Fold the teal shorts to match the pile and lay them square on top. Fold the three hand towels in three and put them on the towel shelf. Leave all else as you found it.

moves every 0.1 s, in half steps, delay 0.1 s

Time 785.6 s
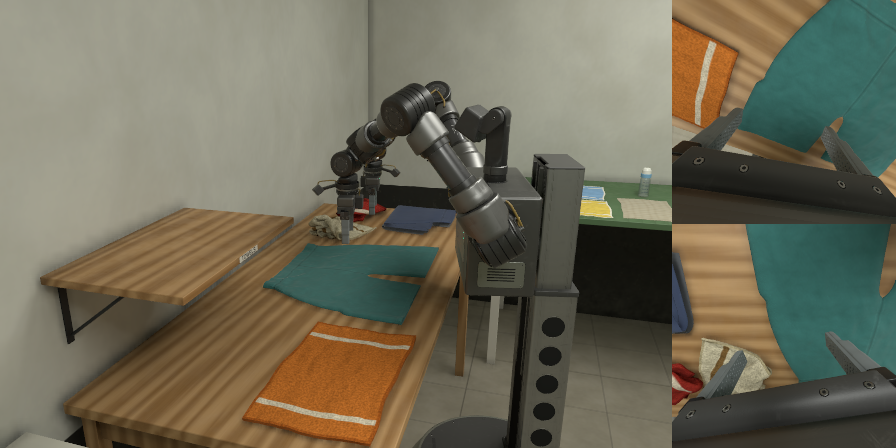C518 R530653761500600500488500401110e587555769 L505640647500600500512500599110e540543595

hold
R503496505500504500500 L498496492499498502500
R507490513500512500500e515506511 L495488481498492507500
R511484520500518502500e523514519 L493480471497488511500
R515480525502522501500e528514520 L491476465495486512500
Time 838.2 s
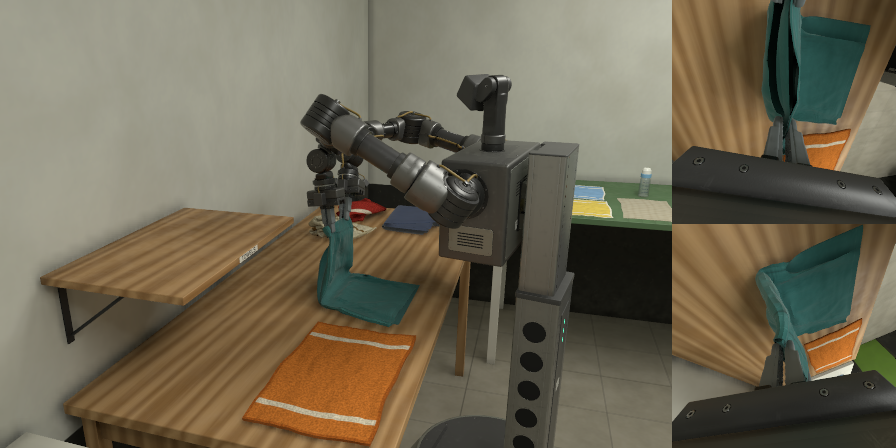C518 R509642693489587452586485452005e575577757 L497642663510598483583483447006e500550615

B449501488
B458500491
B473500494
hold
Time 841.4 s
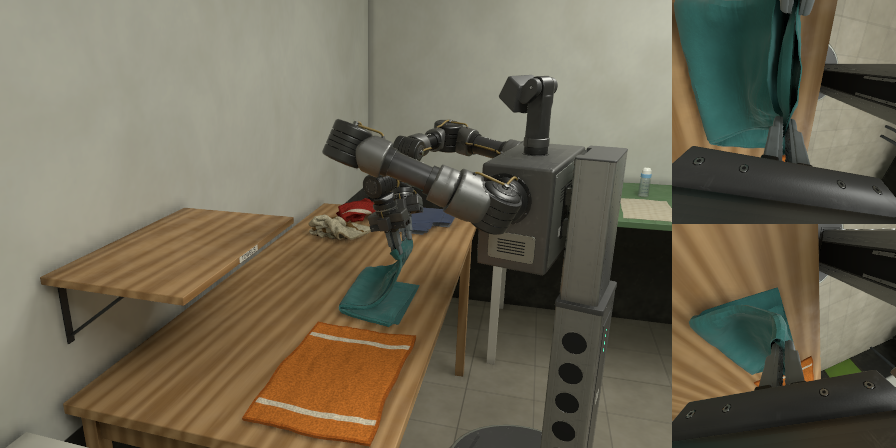C518 R554656677506589455591476465005e594586752 L544657647526596493585474455006e504565599

R538548486501496496500 L537548484
R534550487 L533550485503498495500
R531552490501496498500 L530552488503498495500
R525554494501496496500 L525552492503498495500
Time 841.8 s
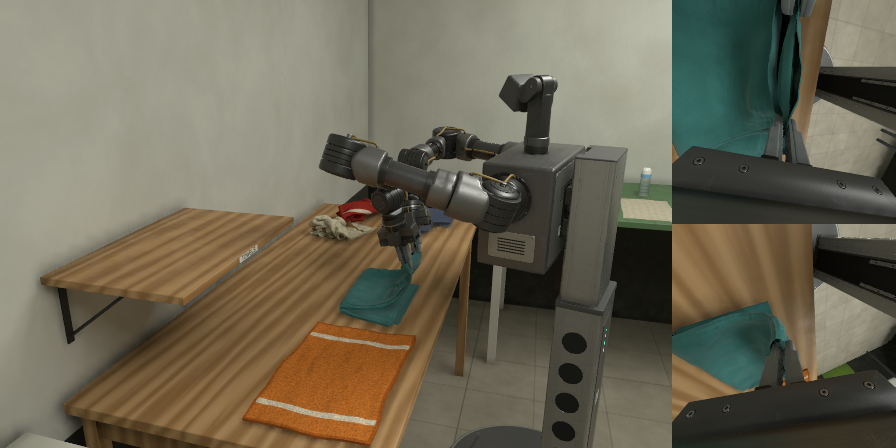C518 R561666674509589455591474468005e594593752 L551667645529596496585472456006e501574600

R521554495503496495500 L521554493503498495500
R519556493 L518556491503498495500
R515556494501496498500 L514556490503496495500
R510556498501496498500 L509556494e492544500
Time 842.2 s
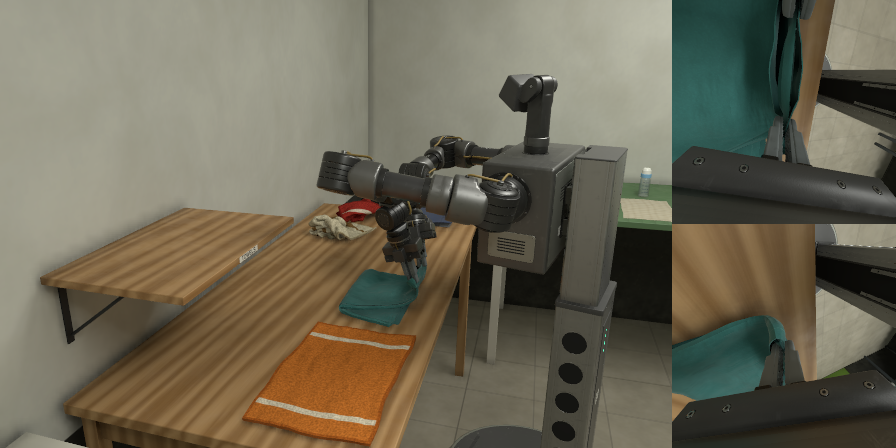C518 R565677673513589456591472470005e592600751 L554678643532595498585470457006e499584600

R506554500503496497500 L505554497503498495500
R504536501501498498500 L503536497
hold
hold
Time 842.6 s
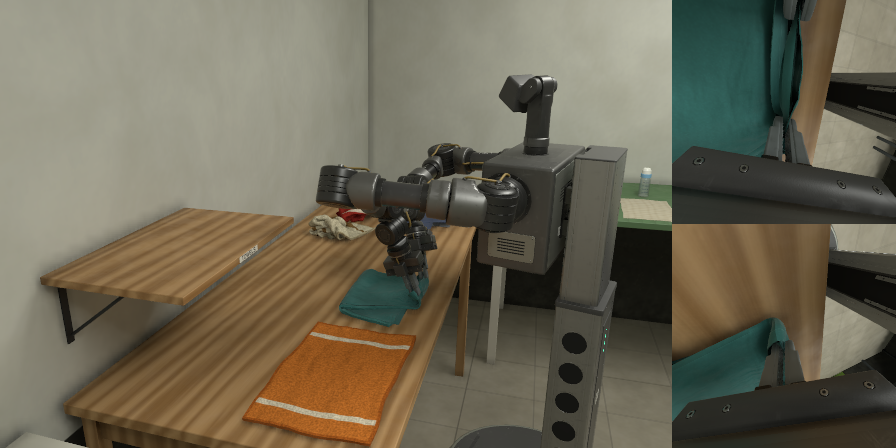C518 R565685673515589457591471471005e591605750 L555685643534594500585469457006e498591600

R500500502
hold
hold
hold
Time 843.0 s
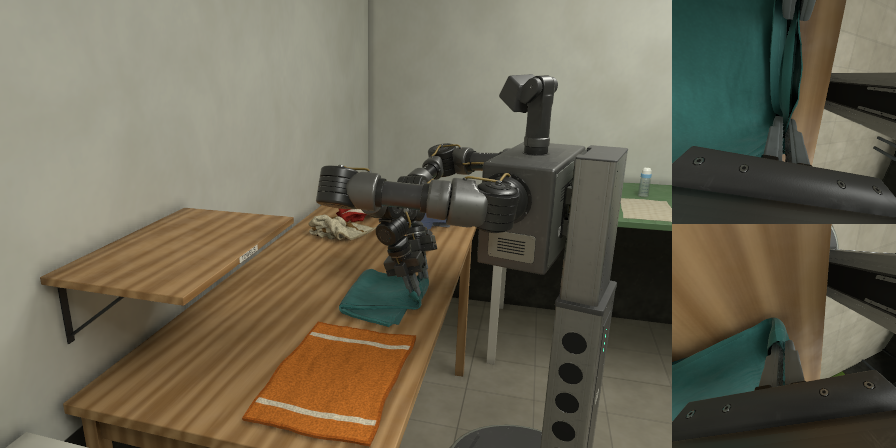C518 R565685673515589457591471471005e591605749 L555685643534594500585469457006e498591600

R506502499502500500512e495494497 L503502497498500500512
R512504497502500500530 L509502494498500500529
R514506498 L513504493
R512504497 L513502495
